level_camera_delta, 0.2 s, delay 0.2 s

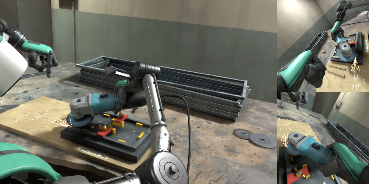R -50 380 837, -22 97 7, -29 -14 95, 25, tips 22 28 122, 19 75 124, 4 62 123, -12 64 120, -26 68 109. L -306 295 912, 23 97 7, -92 24 -31, 0, tips 21 -44 80, 18 -45 124, 6 -44 74, -10 -40 66, -23 -38 60. Base. Camera 500, 2 35 94, 100 -7 0

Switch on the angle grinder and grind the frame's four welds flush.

R495495496501500500485t501536484i500475494m500495498r500500500l499500500 L499499499500500500500t500500500i499498500m500500500r500500500l500500500 B500500500
